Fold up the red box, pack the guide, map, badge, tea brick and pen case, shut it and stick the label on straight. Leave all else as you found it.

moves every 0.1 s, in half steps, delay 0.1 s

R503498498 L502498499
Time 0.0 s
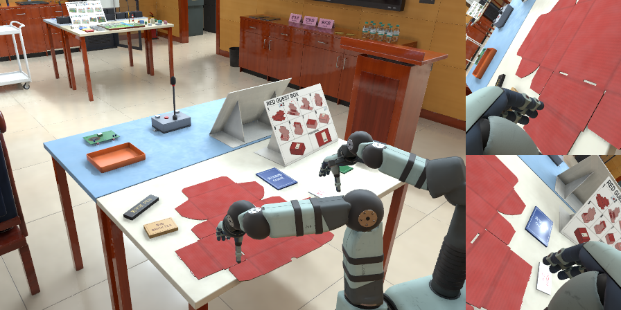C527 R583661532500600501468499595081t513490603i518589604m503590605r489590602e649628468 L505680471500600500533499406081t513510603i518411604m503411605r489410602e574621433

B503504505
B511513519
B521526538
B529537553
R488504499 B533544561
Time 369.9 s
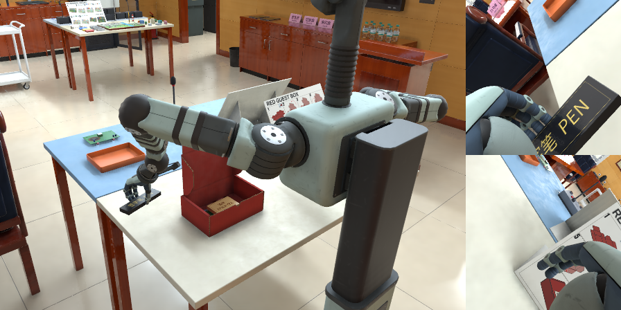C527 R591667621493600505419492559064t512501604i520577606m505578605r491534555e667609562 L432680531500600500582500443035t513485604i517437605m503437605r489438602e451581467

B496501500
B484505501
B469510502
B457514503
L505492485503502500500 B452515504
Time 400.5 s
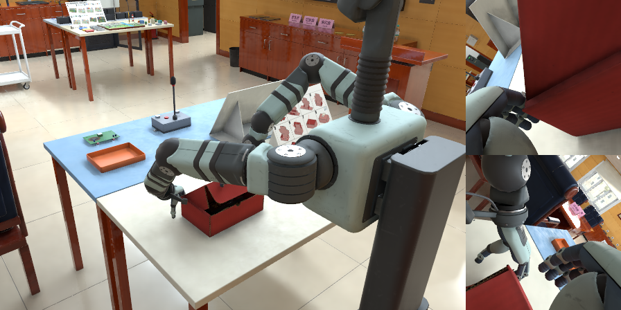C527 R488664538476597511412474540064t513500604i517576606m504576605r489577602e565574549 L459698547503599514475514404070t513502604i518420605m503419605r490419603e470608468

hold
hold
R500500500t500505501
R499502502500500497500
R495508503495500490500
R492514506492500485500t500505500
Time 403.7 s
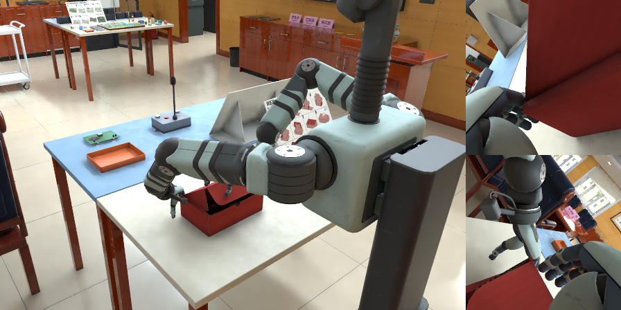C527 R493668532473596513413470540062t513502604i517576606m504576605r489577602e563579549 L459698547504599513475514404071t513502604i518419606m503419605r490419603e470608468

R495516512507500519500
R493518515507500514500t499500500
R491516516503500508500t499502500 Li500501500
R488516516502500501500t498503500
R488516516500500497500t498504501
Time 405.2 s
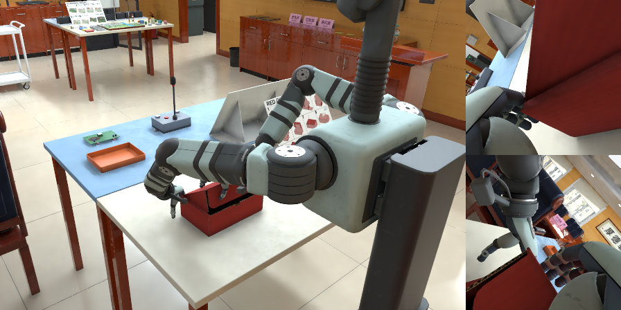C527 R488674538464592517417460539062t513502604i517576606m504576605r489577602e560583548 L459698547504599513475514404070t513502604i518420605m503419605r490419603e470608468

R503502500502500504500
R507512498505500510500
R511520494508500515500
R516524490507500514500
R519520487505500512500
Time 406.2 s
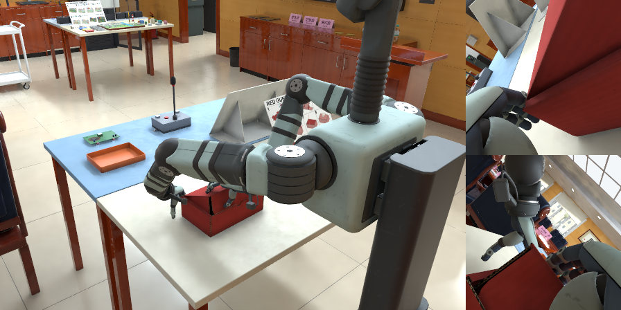C527 R494679534452585523423447536061t511505605i517579605m504577606r489577602e556589544 L459699547504599513475514404070t513502604i518420605m503419605r490419603e470608468

R524526505t502504500i500496501m500498500r500496500
R525530511t502505500i500495501r500495500
R525536514t501503500i499494501m500496500r500495500
R518538516t499500500i500492500m500494500r500495500
R511540515t497497500i500491499m500493499r500494500
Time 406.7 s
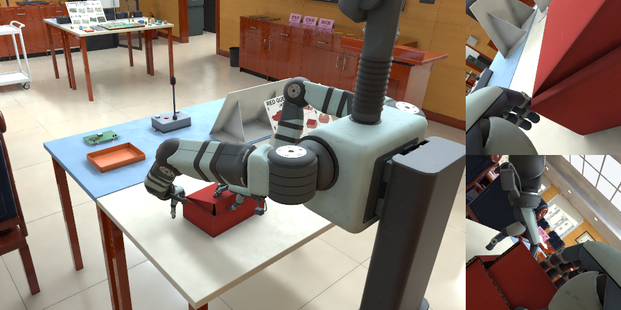C527 R500683534450584523424445536046t516518604i518578606m504577606r489573602e554591541 L459698546503599514475514404071t513502604i517419605m503419605r490419603e470608468

R504542514t496493501i500491499m500493499r500494500
R499540510t494488503i499493500r500495500
R496534510t493484505i500496500m500495500r500499500
Rt493482505
Rt493479506i500498500m500497500
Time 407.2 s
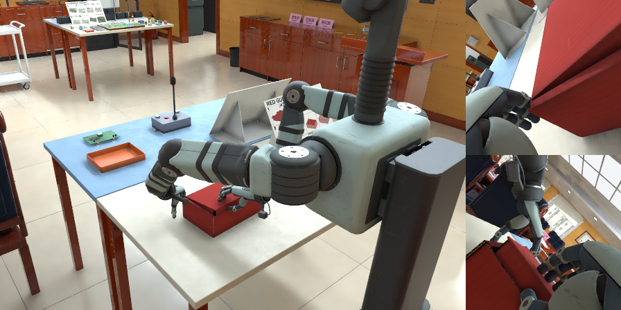C527 R502687534450583523425445536028t519532599i518572605m504572605r489568602e552593538 L460698546503599514475514404071t513502604i517419605m503419605r490419603e471609469

R498526506
hold
R498524506t494477506i500499500m500497500
R499516504t494474507i500502501m500501501r500505500
R500510503t494468507i500508500m500507500r500511500
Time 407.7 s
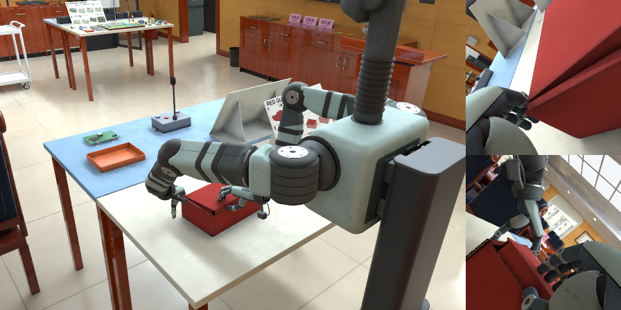C527 R502687535449583523425444535027t519534598i518572605m503573605r489568602e552594538 L459698546503599514475514404071t513502604i517419605m503419605r490419603e471609469

R503502500t494463506i500509500m500510500r500514500
R507498498t494461504i500508499r500511500
R510498495t493457501
R512498495500498497500t491454496i500502500m500502500
Rt490452492
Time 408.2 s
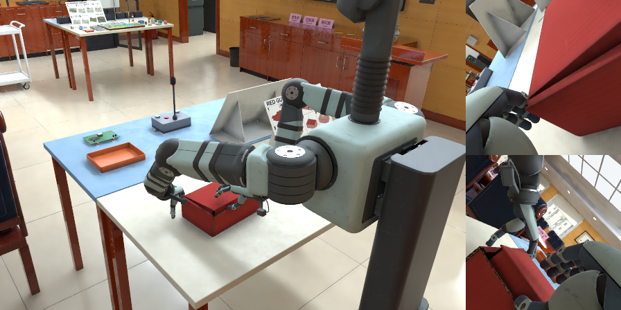C527 R501684535450583523425444536047t519523604i518582605m503582605r489583602e553591540 L459699547504599514475514404071t513502604i517419605m503419605r490419603e470609468

Rt488454488
Rt486460485
Rt491488495
Rt501510504
Rt504516506
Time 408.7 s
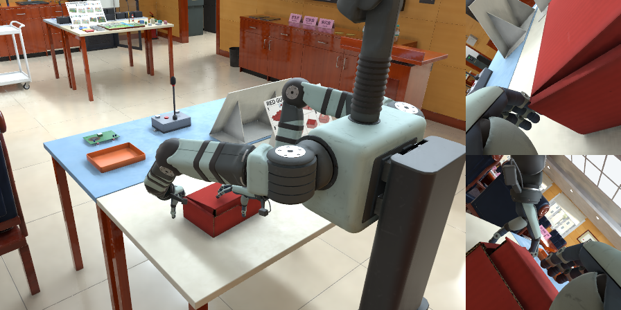C527 R502685535451584523424446536081t509478598i518583605m503583606r489583602e553591539 L459699547504599513474514404071t513502604i517419605m503419605r490419603e470608468

R504496493t504513505
R502496494
Rt501504501
hold
hold
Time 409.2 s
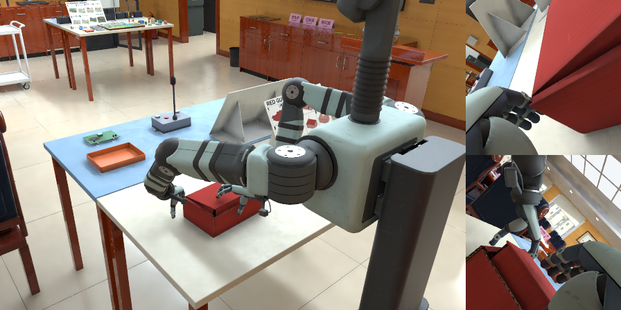C527 R502684534451584523424446535076t513494605i518583605m503583606r489583602e553591540 L459698547504599514475514404071t513502604i517419605m503419605r490419603e470608468

R501498498
R509500502
R524502513
R537504519
R541504523
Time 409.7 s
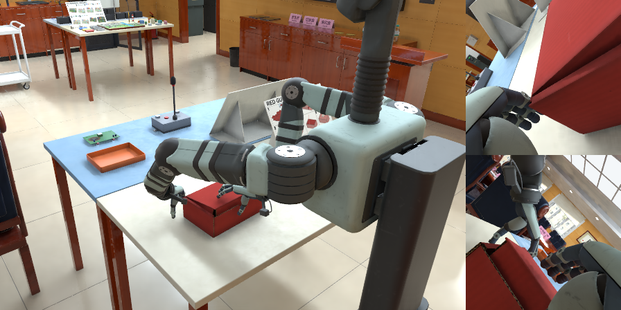C527 R503685534451584523424446535075t513496605i518583605m503583606r489583602e552590539 L459698547504599514475514404071t513502604i517419605m503419605r490419603e470608468

R535508520
R524514513
R515520505
R509522502
R506520502
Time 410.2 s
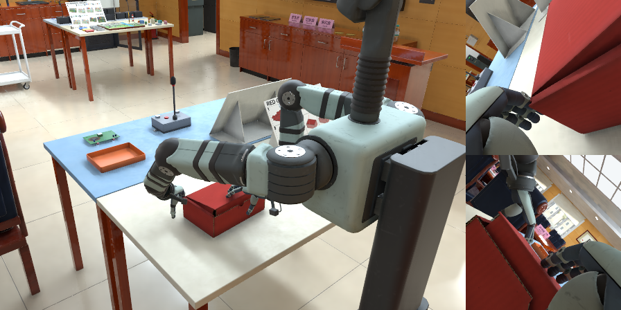C527 R511687539450584523424445535075t513496605i518584605m503583605r489583602e549591533 L459698547504599514475514404071t513502604i517419605m503419605r490419603e470608468

R504518501
R504512501
Ri499499500
Ri499498500m500499500
hold
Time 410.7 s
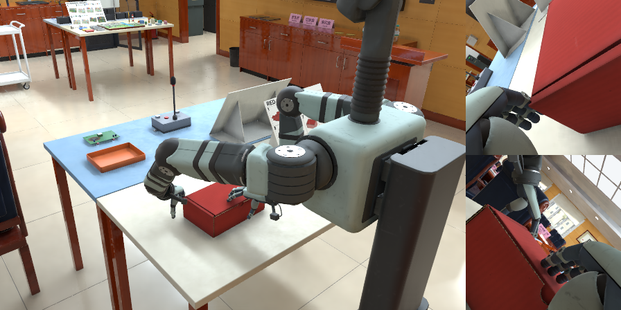C527 R511691539450584523424445535076t513496605i517583605m504584605r489583602e548595533 L459699547504599513475514404071t513502604i517419605m503419605r490419603e470608468

Rm500498500
R503502500
R503504500i500499501
R503506500m499498500
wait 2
Ri501499500
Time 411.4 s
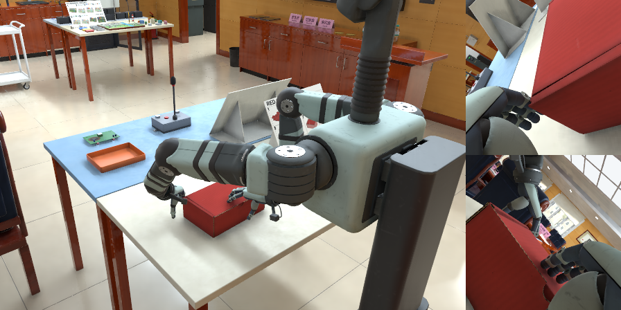C527 R511692539450584523424445535075t513496605i518583606m503583605r489583602e549596533 L459699547504599514475514404071t513502604i517419605m503419605r490419603e470608468

hold
Rm500499500
hold
Ri500499500e508504512
Re506504511
Re508506512
Re507506514
Re507506514
Re507506514
Re507506514
Rm501500500e507506514
Re507506514
Re507506514
Re507506514
Ri500499500e507506514
Ri499500500e508506512
Rm499499500e508506512
Re508506512
Ri500499500e508506512
Re508506512
Ri501499500e513522525
Rm500500501e529558552
Re564598588
R502494504m501498501e629632638 L503496500
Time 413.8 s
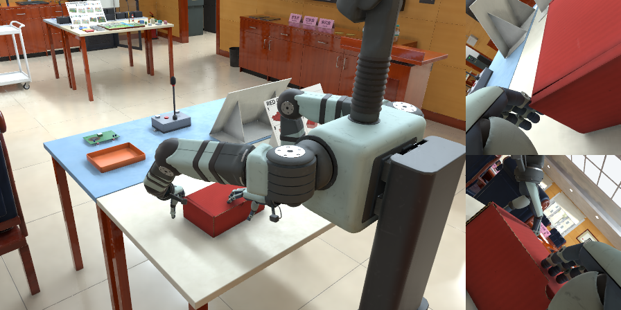C527 R512693538451584523424446536076t513496605i517584605m503585605r489583602e550599536 L459698546504599514475514404071t513502604i517419605m503419605r490419603e470608468

R503478508m501495501e703648669 L492482493500496500500
R506456518m502492501e767662653 L476462485500490500500e483472477
R515428532i501495502m502491501e730608607 L468442472500490500500e477454462
R523404541m501494500e645524562 L469428460500494500500
R532406530i500500501m500501500e574464540 L471424448500496500500
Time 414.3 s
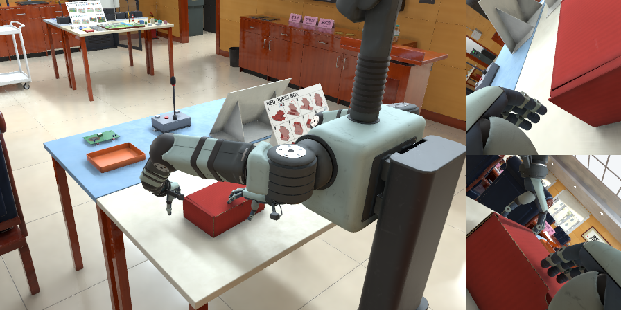C527 R512688538452585521423448536074t513496605i518583605m504582606r489584602e587626562 L455692544503599514479514403071t513502604i517419605m503419605r490419603e467602464

R534420522502496504500i500501500 L470432440500494500500
R544440541502492507500i500501499 L475448428498490499500
R552460556502488510500 L483462419498484499500
R562480569501486511500 L491474410497480500500
R563492576501482514500 L492482403497476500500
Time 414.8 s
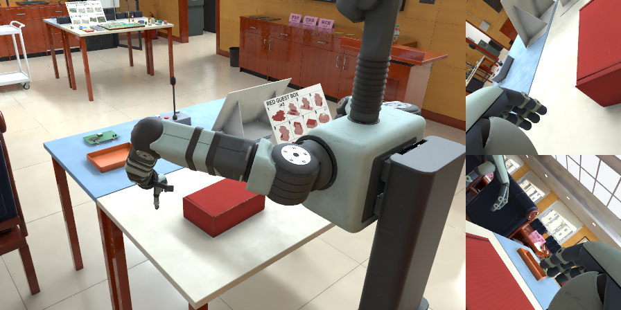C527 R522670548447582522424442531075t513495605i518582605m504583606r489584602e607613571 L447677528502599514487514402071t513502604i517419605m503419605r490419603e462586447

R564498582502482515500 L491486397497474500500
R564500582504480514500 L491488397498474499500
R564500582502480513500 L490488399498476499500e507494403
R561500582502480513500 L489486400497476500500e516496397
R561500582504480514500 L490486399497476500500
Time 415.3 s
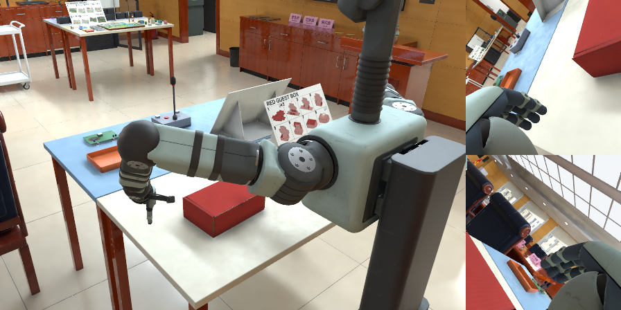C527 R538669569435574514428433517075t513495605i518583605m504583606r489584602e629601571 L444673502499599512509512401071t513502604i517419605m503419605r490419603e462580422

R563498584502482515500 L491486397497476500500
R559500578502482513500 L492488403496476499500
R555500571502484513500 L495490414498478499500e533488438
R542500555502486510500 L494490415498480499500e528446477
R523500531 L489486406497478500500e527414505
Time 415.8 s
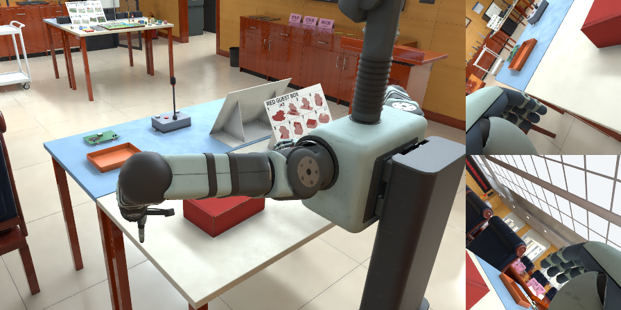C527 R552668588426567505433426505075t513495605i518583605m504583606r489584602e637605569 L442670479497599510528510405071t513502604i517419605m503419605r490419603e469581397

R508500509502498501500 L491488416497480500500e522426514
L496494449497488500500
hold
hold
hold
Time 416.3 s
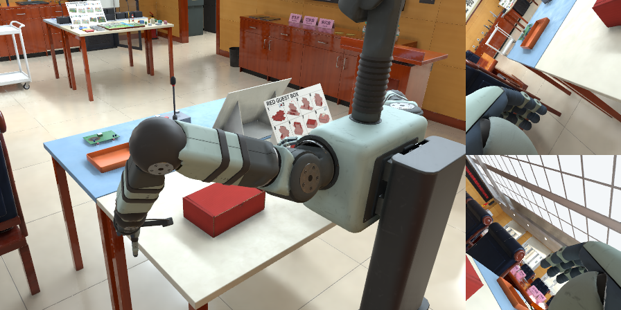C527 R557669593423564502436423501075t513495605i518583605m504583606r489584602e637608569 L440668462496600508542509410071t513502604i517419605m503419605r490419603e474567398

hold
R501498498
R500500500
hold
hold
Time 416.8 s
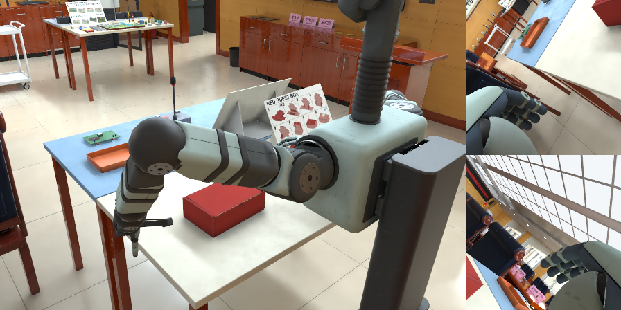C527 R556669594424564502436424501075t513495605i518583605m504583606r489584602e637608569 L440668462496600508542509410071t513502604i517419605m503419605r490419603e474568398

hold
B501499498
B504494490
B509487478
B514479465
R506504508 B518471454
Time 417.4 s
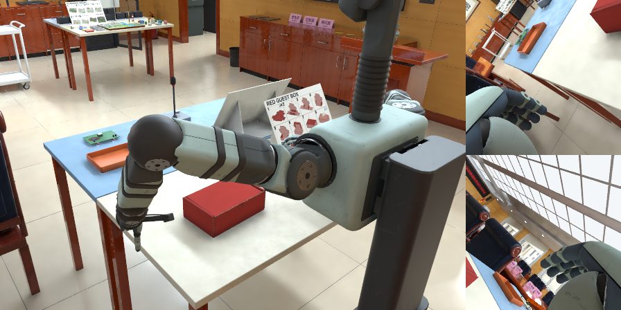C527 R563668598424565505436424504075t513495605i518583605m504583606r489584602e641608570 L441669471497600508538509408071t513502604i517419605m503419605r490419603e473568404

L505496506 B522464443
B525460435
B527456428
B528453423
B529450419
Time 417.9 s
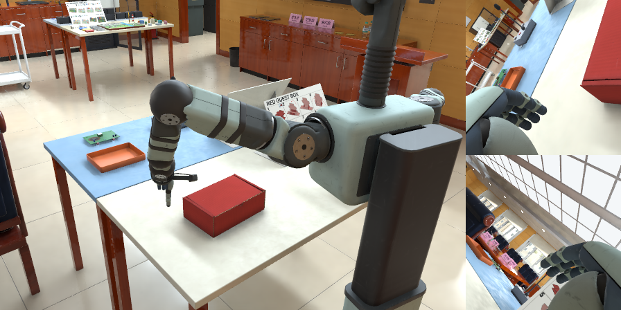C527 R605669622427565522438424518075t513495605i518583605m504583606r489584602e672608576 L458669526499600509516509402071t513502604i517419605m503419605r490419603e473568449

B530450420
B529452422
B528454425
B525458432
B523462439
